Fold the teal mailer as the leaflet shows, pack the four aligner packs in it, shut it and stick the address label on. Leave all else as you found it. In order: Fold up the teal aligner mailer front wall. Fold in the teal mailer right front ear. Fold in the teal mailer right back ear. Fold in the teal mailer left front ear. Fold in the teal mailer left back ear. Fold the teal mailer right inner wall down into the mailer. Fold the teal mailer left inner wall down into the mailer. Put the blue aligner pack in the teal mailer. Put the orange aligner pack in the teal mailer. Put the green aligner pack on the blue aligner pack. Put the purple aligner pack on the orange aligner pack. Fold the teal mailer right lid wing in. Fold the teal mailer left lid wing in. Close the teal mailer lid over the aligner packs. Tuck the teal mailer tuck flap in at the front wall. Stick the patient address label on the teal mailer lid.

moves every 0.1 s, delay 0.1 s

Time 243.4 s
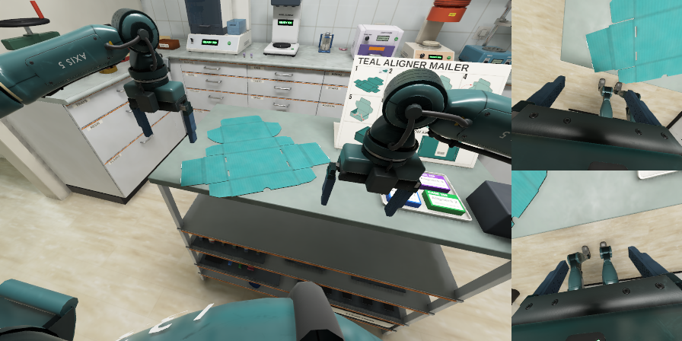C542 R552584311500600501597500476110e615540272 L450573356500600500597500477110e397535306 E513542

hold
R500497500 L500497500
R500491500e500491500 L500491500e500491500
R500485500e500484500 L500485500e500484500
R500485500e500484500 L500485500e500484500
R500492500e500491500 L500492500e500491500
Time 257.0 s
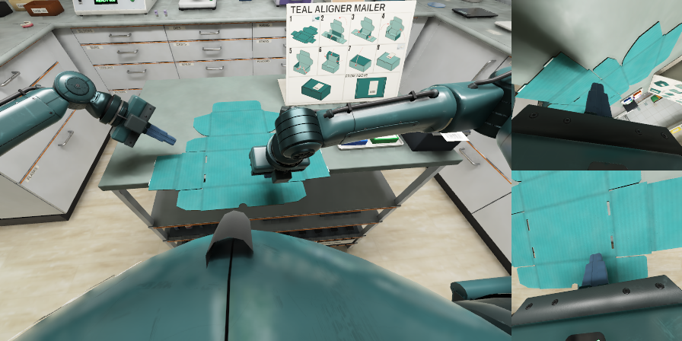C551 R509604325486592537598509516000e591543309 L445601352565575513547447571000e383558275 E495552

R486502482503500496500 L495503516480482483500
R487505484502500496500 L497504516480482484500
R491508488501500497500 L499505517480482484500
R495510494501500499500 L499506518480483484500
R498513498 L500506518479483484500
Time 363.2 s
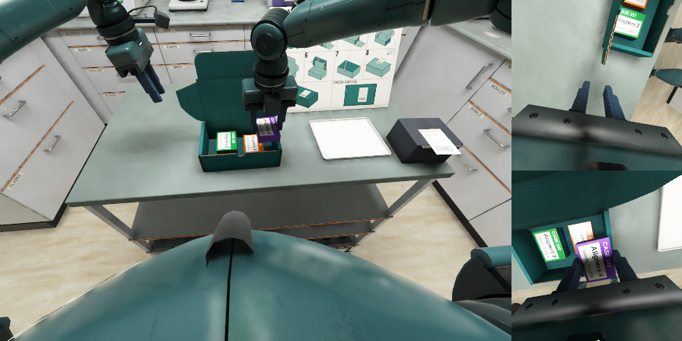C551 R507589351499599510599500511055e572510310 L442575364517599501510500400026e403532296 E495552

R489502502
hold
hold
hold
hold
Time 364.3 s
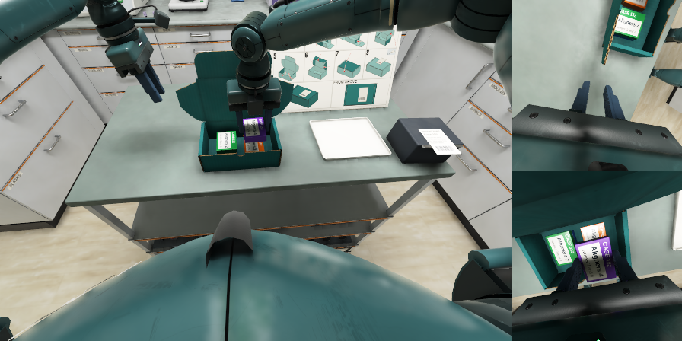C551 R501590353499599510600500509055e564512312 L442575364517599501510500400026e402532296 E495552

R499534513
R500527506500500500509
R500515501
R500505500
R499501500
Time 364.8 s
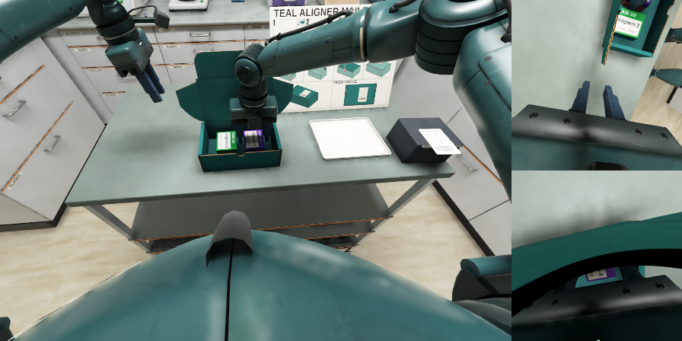C551 R501604357500599510600500509064e560522315 L442575364517599501510500400026e402532296 E495552

hold
hold
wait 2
R501478493e506482495
R505456486500499501497e514468491
R519453485500495501500
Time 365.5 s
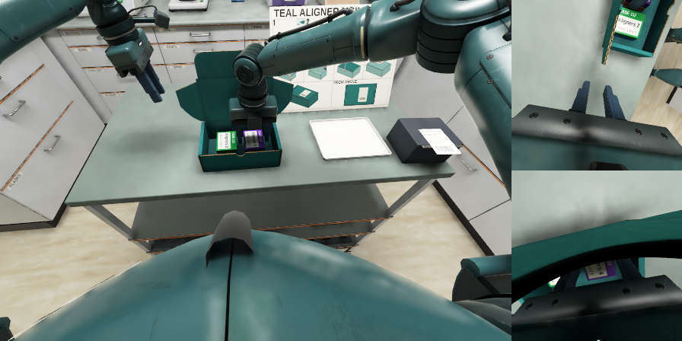C551 R501601356499600510600500509064e561519314 L442575364517599501510500400026e402532296 E495552

R534464487499491502497
R544472493498484502500
R545478497498479502497
R540484500499475502500e540501486
R534489502499472502497e531504488
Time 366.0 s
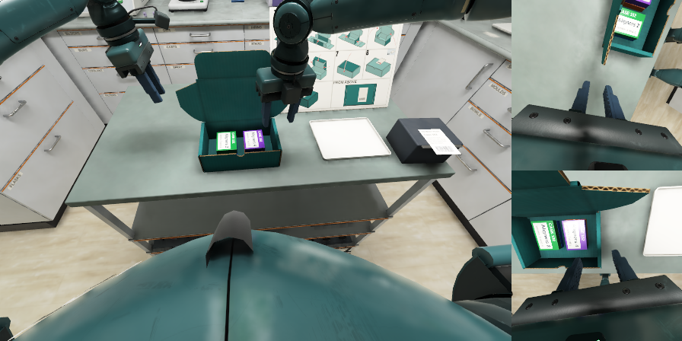C551 R518582350494599508595503531055e583510306 L442575364517598501510500400026e402532296 E495552

R529491504499471501500e525508491
R526493505499471501497e520509493
R524494506500471501500e516508494
R522494508500472502497e513508495
R518495512501472502500e507508499
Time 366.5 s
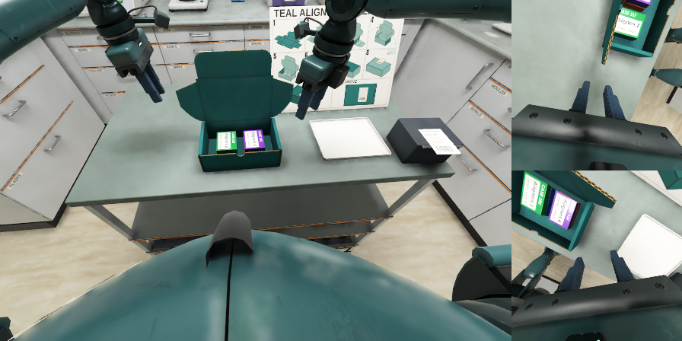C551 R534576352488599503566506575049e597513301 L442575364517598501510500400026e402532296 E495552

R512496517502471501497e499508504
R505497525503471501500e489508510
R498498533503471502497e479509515
R494499537504472502500e472510518
R493500536504474502497e470510516
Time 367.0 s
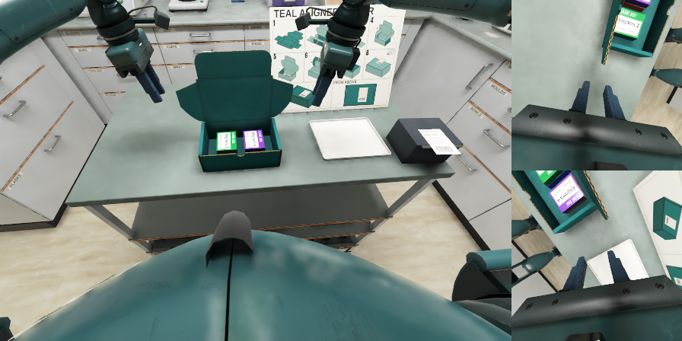C551 R540574363484599499518504598040e594518305 L442575364517599501510500400026e402532296 E495552

R495500522503483501500
R498500508502494501497
R500500501501499500500
R501500500500500500497
hold
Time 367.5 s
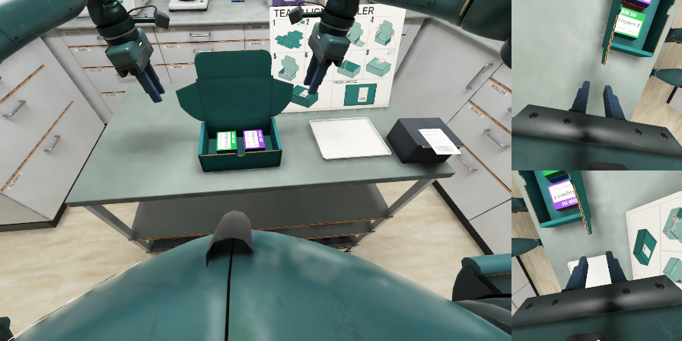C551 R538574373482598499492500600034e585521309 L442575364517599501510500400026e402532296 E495552

R497499500500500500497 L503500500
R482496497 L518497499500499500500
R466494494501501500500 L533494499
R464499495 L535498501500499500500
R471504496500500500495 L528504502500499500495
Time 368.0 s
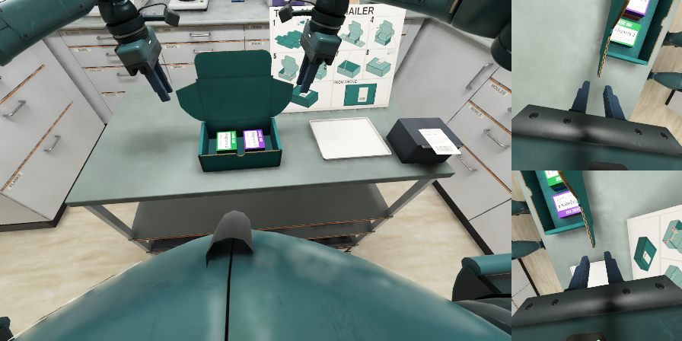C551 R531573372482598499493500600028e582520311 L450574364517598502511500401026e406531298 E495552

R484505498e489499503 L516505502
R495501500500500500495 L505502501500500500495
R500499500 L500500500500500500495
R500500500500500500495 L500500500500500500495
L500500500500500500495
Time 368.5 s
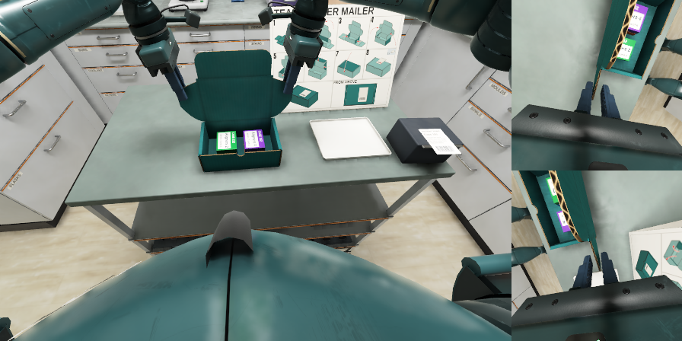C551 R523574371483598499493500600018e577520312 L457575365517599502511500401016e410532300 E495552

R500500500500500500497 L500500500500500500496
L499499500500500500497
R500500500500500500497
L500500500500500500497
R500500500500500500497
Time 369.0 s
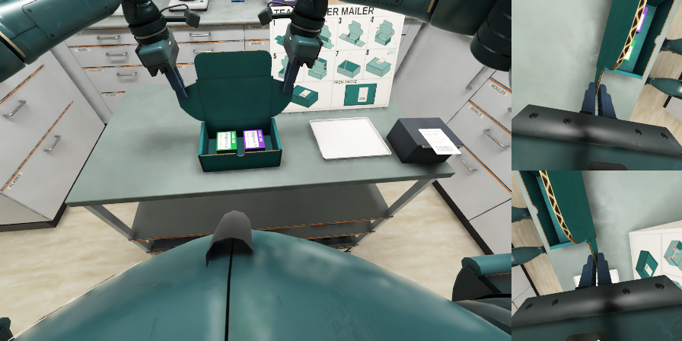C551 R523574371483598499493500600003e577520312 L457575365517599502511500401007e410532300 E495552

hold
R500500499500502500500 L500500499500498500500
R500500496500511500505 L501500496501489500500e493498497
R500500493500521500500 L502500493501479500500e488496493
R500500491500526500500 L503500492500475500500e490496494
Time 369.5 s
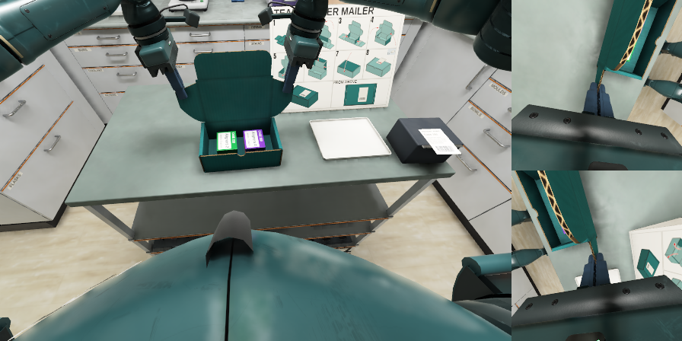C551 R523574371483598500499500600002e578519311 L457575364517599503518500402002e409532299 E495552

R499500491500527500500 L504500492500474499500e491499495
R497500491500528500500 L505500492500473500500e493496495
R496500491499527500500 L505500492500473500500
R495500492499527500500 L506500493500473500500
R494500493500527500500e498488497 L507500494500474500500
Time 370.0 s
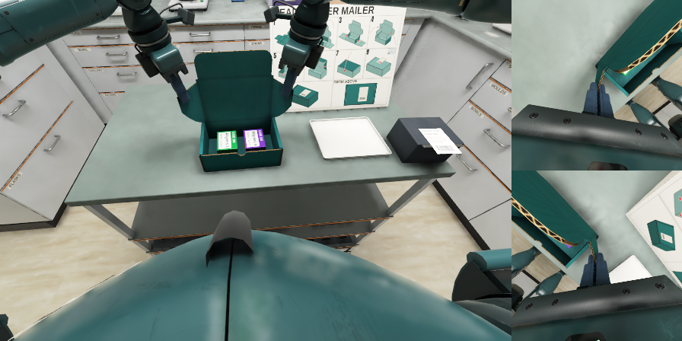C551 R522573366485598509548500588002e583514308 L459574359513598511562500422002e404529297 E495552

R494500493500527500500e495487498 L508500495500474499500
R493500493499527500500e492489499 L508500495500473499500
R492500494499527500500e490490499 L509500496500473500500
R492500495500527499500 L509500497500474500500
R491500495500527499500 L509500498500474500500
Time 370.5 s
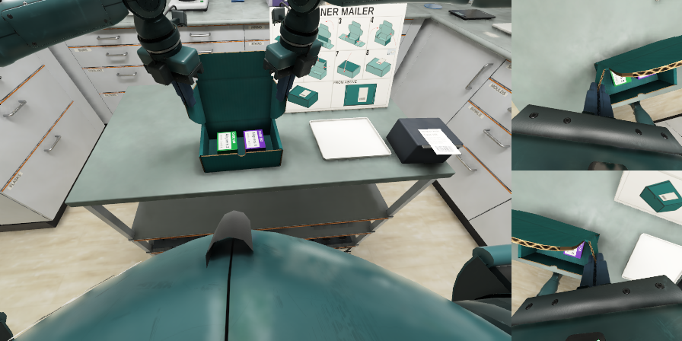C551 R518574362490598515585500553002e581509307 L463575356506598516592500462002e405527297 E495552

R491500496500526500500 L510500499500474500500
R490500497500526500500 L510500500500474500500
R491501498501525500500e483491499 L510501499501475499500
R494504494508515501500 L507504494509485500500
R498507489516505502500 L504507489516495501500
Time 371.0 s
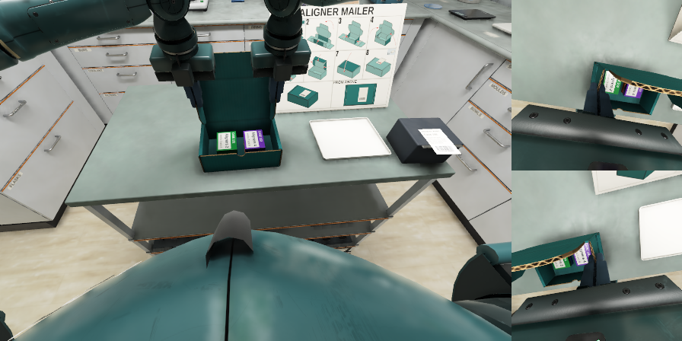C551 R514574361499598518600500506002e573504307 L468575356498598518600500510002e410526299 E495552

R501509486518500502500 L502510487519500501500
R501511486519499501500e512495494 L502511487519501501500e484500491
R501512487519499501500e512507501 L501512488520501502500
R500513488518500502500e508510504 L501513489519501502500
R500514489518500502500 L502514490519501502500
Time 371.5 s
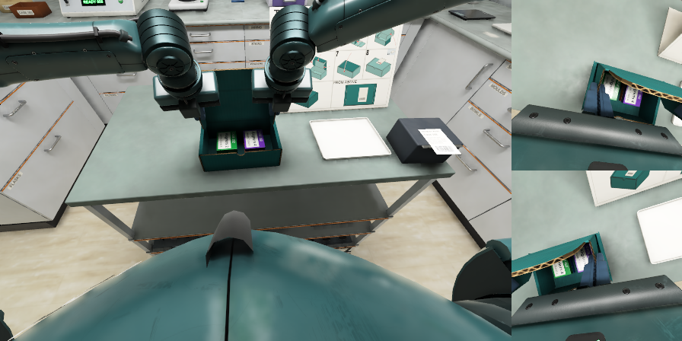C551 R514579354497586551600502502002e579500303 L469580349494586550599498514002e402526295 E495552

R500515490518499501500e498515509 L501514491519500502500
R500515492519499501500e498525513 L501515492520500502500
R500516493519500502500e494529515 L502515493520501502500
R500516494519500502500e493536516 L502515494519501502500
R499515495518500501500e495543516 L502514495518501501500
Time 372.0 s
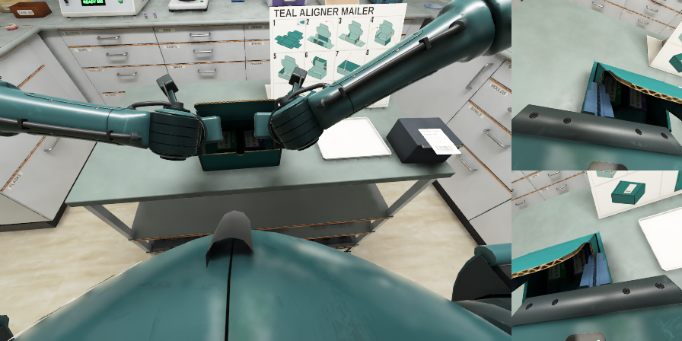C551 R514586349495561579600504503002e578509308 L469587344492562578599496513002e401533295 E495552

R499510497511500501500e498531510 L502509497511501501500
hold
hold
R499501500
R499501500500499499520
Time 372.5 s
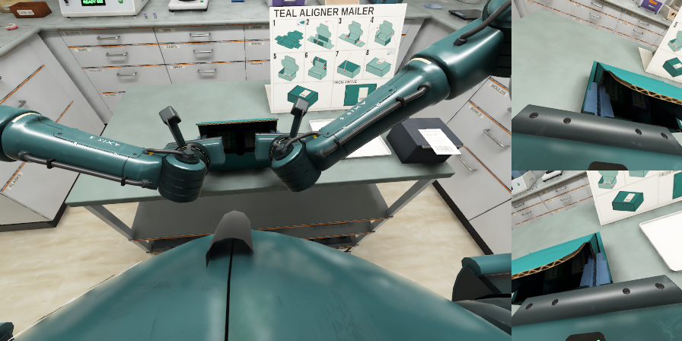C551 R514590348494547588600506504002e577521312 L469591343492547588599495512002e404539297 E495552

hold
hold
L500500500501500500500
L500500500501500500500
hold
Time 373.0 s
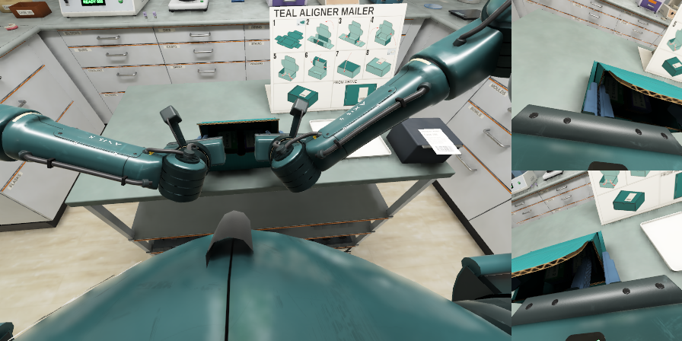C551 R514590348494547588600505505022e577521312 L470591343492547588599495512002e404539297 E495552

R502498498499500500500
R509489487495497502500
R518481477489493504493
R525484486482488506500
R525491501478485507494e575492452
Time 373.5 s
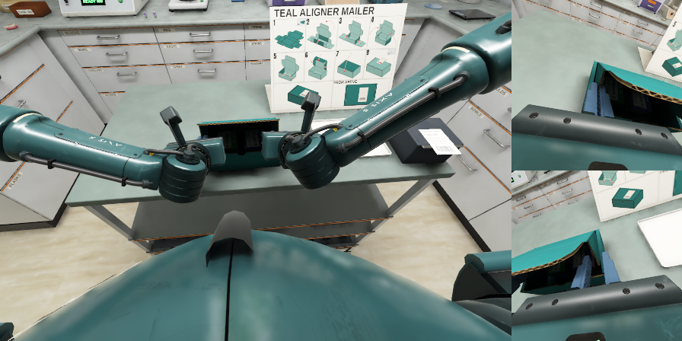C551 R518586342488553584599508509017e587517307 L470591343492547588599495512002e404539297 E495552

R521493508478485508500e563505454
R515493509481487508500e539505466
R510493511483489507497e521502479
R503495515483490507500e507504494
R496496518482490507500e498511507
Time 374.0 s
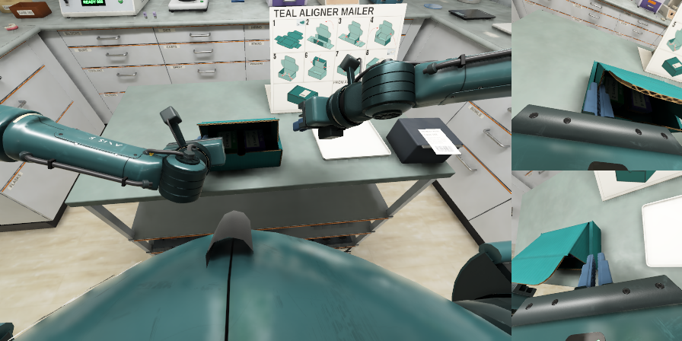C551 R528581345461575553592529527006e614516287 L470591343492547588599495512002e404539297 E495552

R490497521480490507494e491521518
R484497525477489508500e480529529
R474498526476489509500e466525536
R459501522480490509500e454520539
R450505515486493507500e451516534
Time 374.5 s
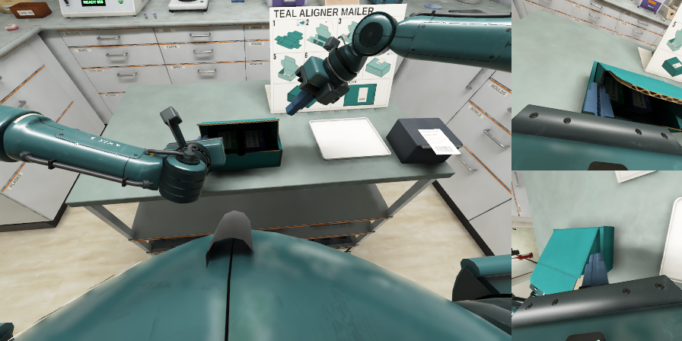C551 R522579358442581512580553527000e606527299 L470591343492547588599495512002e404539297 E495552

R450510507491497504500e456510525
R460513503495499502500
R479515501
R494514501 L500500500500500500509
R500508500
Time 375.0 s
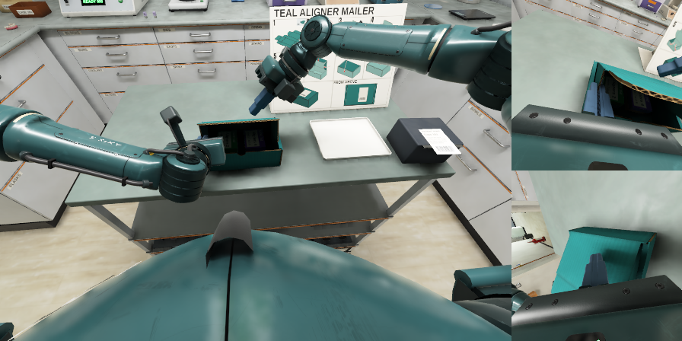C551 R500585362436577494574563523000e586533311 L470591343492547588599495512002e404539297 E495552

hold
hold
R501503500 L500500501500500500511
hold
R500504500
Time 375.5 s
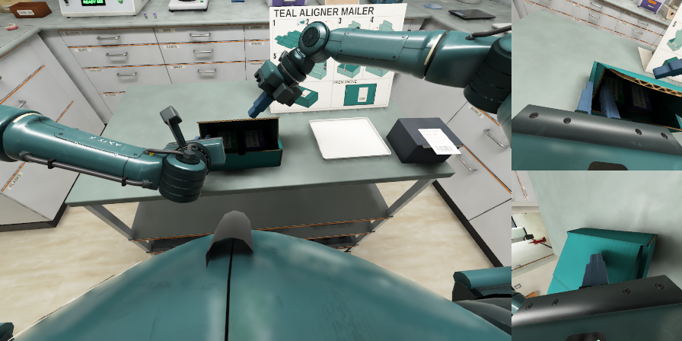C551 R500586363436576495574563523000e586534311 L470591343492547588599496512020e404539297 E495552

L500500500
L500498497
R501505499 L499494489
L499491483
R501505498 L500490480
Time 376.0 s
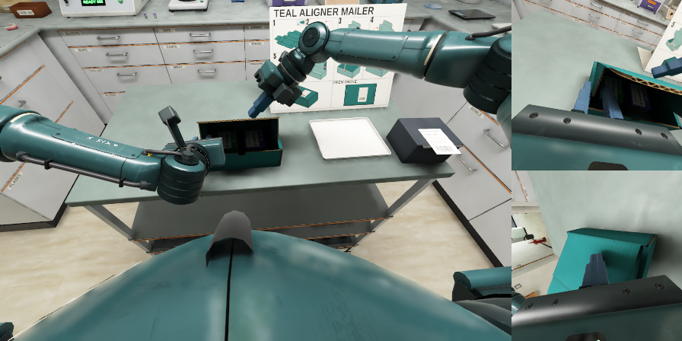C551 R500586363436576495574564523000e586534311 L470590341492547588599496512022e403539297 E495552

R501506498 L497490482497503502511
R501508497 L488489486490510507500e478475483
R501509496 L480489489484515512519e465466471
R501510496 L478490489481518514500e465468464
R501510497 L480490489481518513514e469473463
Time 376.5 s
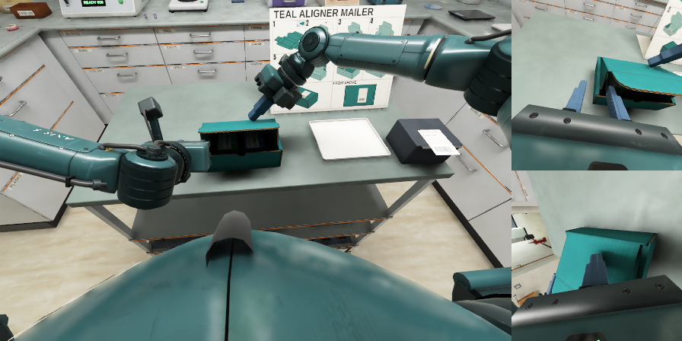C551 R500588362435576496574564523000e587535311 L465584332498558582600506499042e394531290 E495552

R501509498 L483489491482518513500e477476468
R501510497 L488491492482519513514e486479476
R501510498 L495493495482520513500
R501510498 L502494497483521513514
R501509499 L508496499484522512500
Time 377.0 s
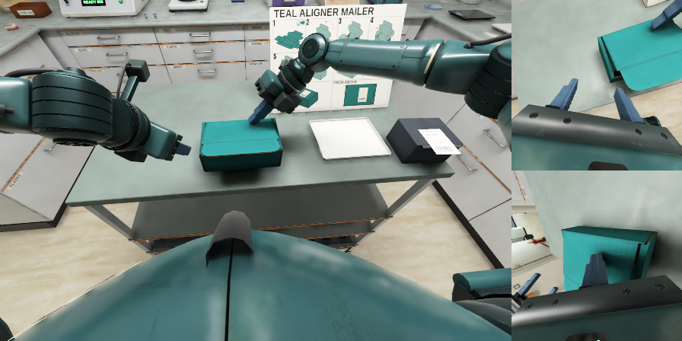C551 R500591361436576495574564523000e588536311 L457579327505582557588523459067e384518276 E495552

R501509499 L513497501484522512513
R501509499 L517497503484522512500
R501509499 L520499504485523511511
L523502506485523510500
L527506509486524509507
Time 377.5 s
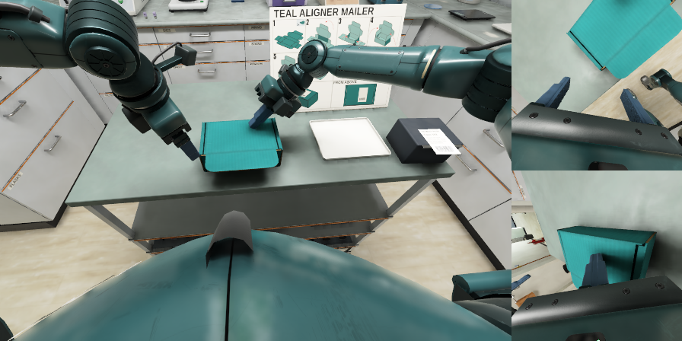C551 R500593360435576495574564523000e588538311 L465576328504596529557521421098e394512284 E495552

L535512514487525506500e542505531
L539519516489524504503e545511530
L538525517490521503500e543518527
L530528514493516501500e535521521
L516530508497509500500e519518512
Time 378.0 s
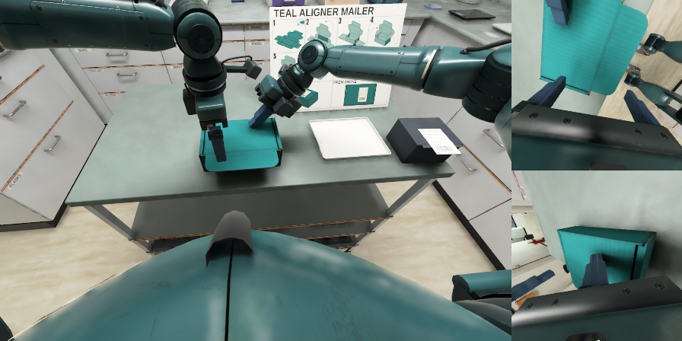C551 R500593360435576496573564523000e588538311 L483584335500600505516505401108e417516300 E495552

L504526503
L500514502
hold
L500500500500500500500
hold
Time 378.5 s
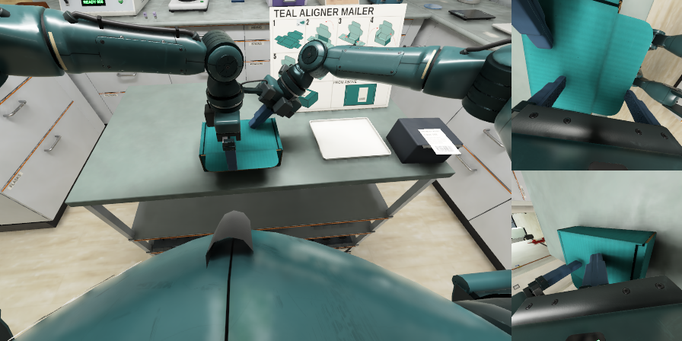C551 R500593360435576496573564523000e588538311 L488594337500600502508502400108e422522303 E495552

L500501501
L500505502
L500508503502500500500
L500510503508500501500
L499511502512500501500
L499512502514500501500
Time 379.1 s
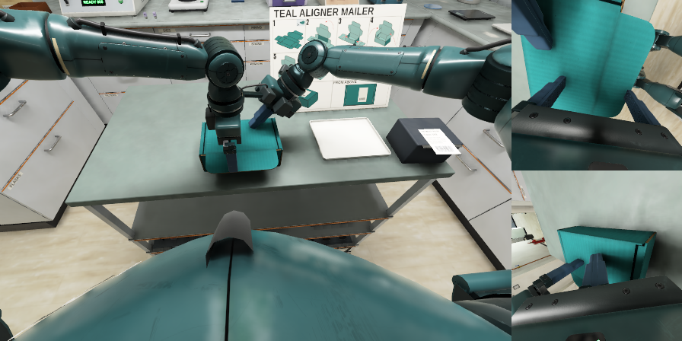C551 R500593360435576496574564523000e588538311 L488596337499600507508507401108e422523304 E495552

L499512502514500501500
L499512501514500502500
L499512501513500502500e504496500
L499512501513500501500e506498501
R501502501 L499511501511500501500e504499501
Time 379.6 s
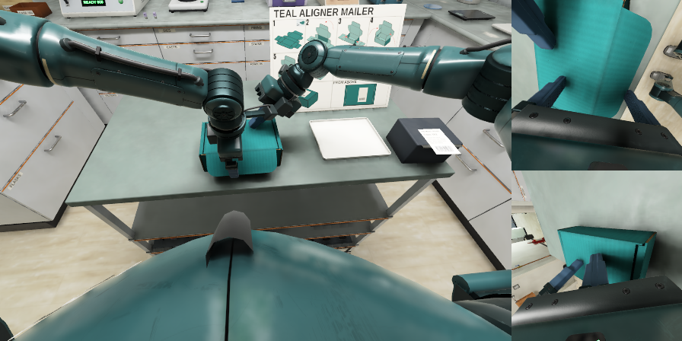C551 R500593360435576496573564523000e588538311 L488600338497594533508534406108e422520303 E495552

R500492506 L499509501506500501500
R498486515
R493489526
R489497533e465502511
R487502536
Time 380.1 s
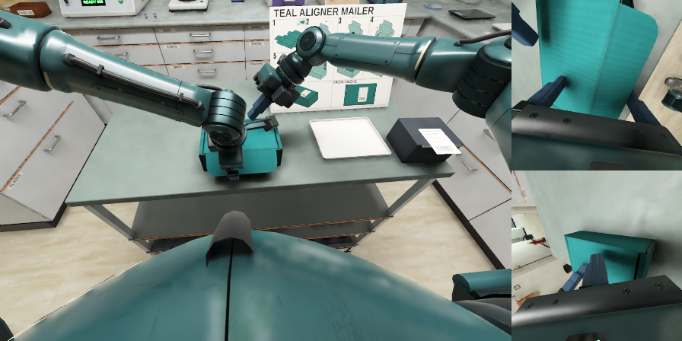C551 R499588366436577495574563523000e582537313 L488601339496590544507545411109e424519303 E495552

R487506528498502501500
R489517510493508504500 L499504500499500500500
R489524495490511506500
R484523487493508505500 L499504501
R482517486497504503500
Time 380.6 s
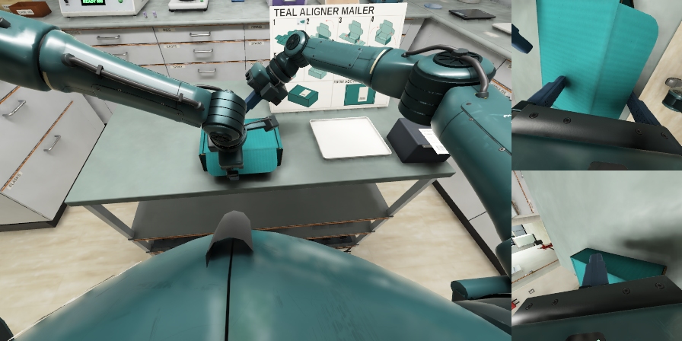C551 R492594375432573494572569511000e569544316 L488601339496589545507545411109e423519303 E495552

R490509492 L499503503500500500500
L499501506501500500500
R500501500499500500500 L499499508502500500500
L498496510
R499501497 L498491511496499500500
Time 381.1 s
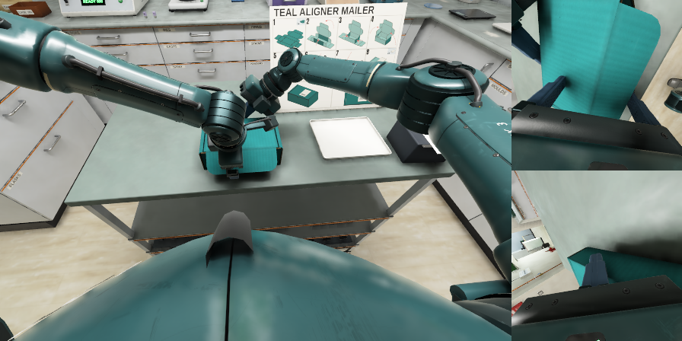C551 R488599372429571495570571506000e570546315 L488601340497588546507547412109e424519303 E495552

L498486513490499500500
L498485515487499499500
L498486516486499498497
L498489515485499498497
L498493513487499499492
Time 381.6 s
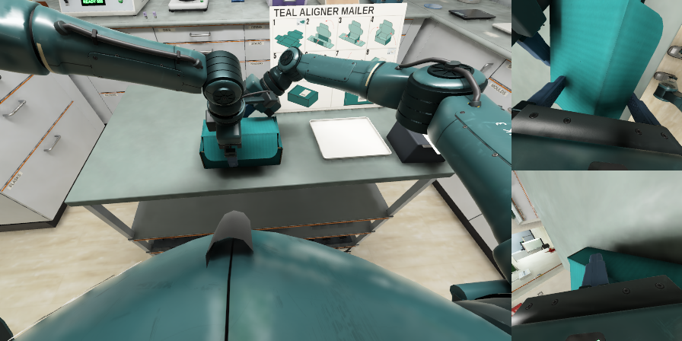C551 R488599373430571495571570506000e569546316 L487594344498595530507531405107e422518302 E495552

L499496511492499499500
L499501509496499499490e506502503
L499500509500499500500
L499502505501500500500
hold
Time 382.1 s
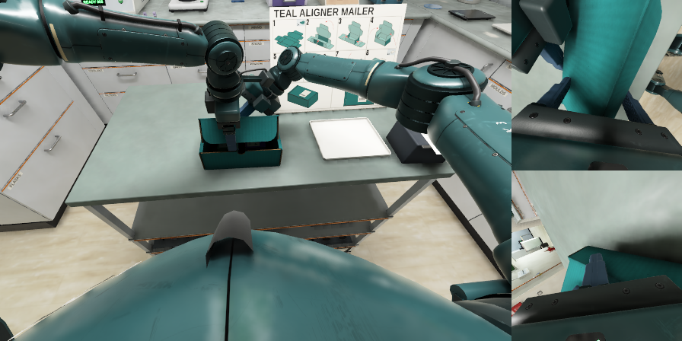C551 R488599372430571494571570506000e569546316 L487591350498598520508520402091e425519303 E495552

hold
hold
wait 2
R500500500500500500500 L500500500500500500500
hold
hold
